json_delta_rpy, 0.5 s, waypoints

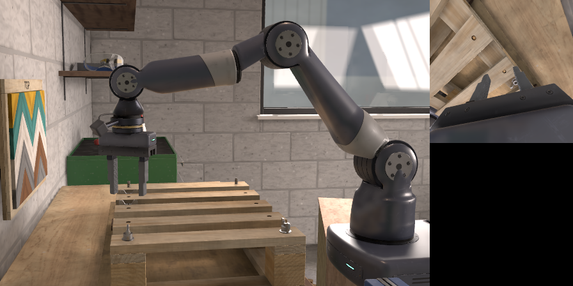R 646 10 177, 0 -1 -100, 92 -38 1, 53. Base. Camera 634 1034 403, -16 -98 -13, -99 17 1

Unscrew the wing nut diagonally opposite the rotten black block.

{"arm": {"position": {"x": -1.2, "y": 122.4, "z": 0.3}, "rotation": {"roll": 0.1, "pitch": -0.3, "yaw": -41.7}}}
